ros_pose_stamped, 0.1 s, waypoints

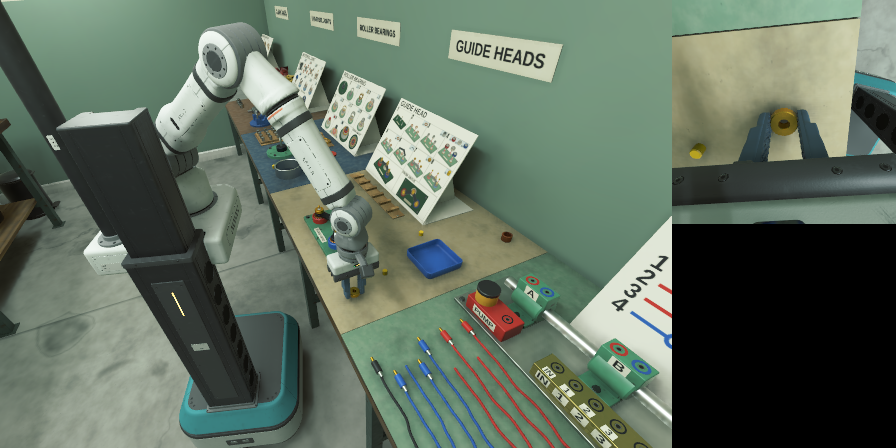R -252 -452 21, 0 0 -100, -31 95 0, 27. Base. Camera -805 -400 637, 80 -3 -59, -8 -99 -6
pose: {position: {x: -0.2520, y: -0.4525, z: 0.0212}, orientation: {x: 0.155, y: -0.988, z: -0.001, w: 0.001}}
gripper: {position: 0.0269}
base: {forward: 0.0000, left: 0.0000, turn_left: 0.000}

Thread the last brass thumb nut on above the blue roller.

pose: {position: {x: -0.2521, y: -0.4525, z: 0.0580}, orientation: {x: 0.207, y: -0.978, z: -0.001, w: 0.001}}
gripper: {position: 0.0161}
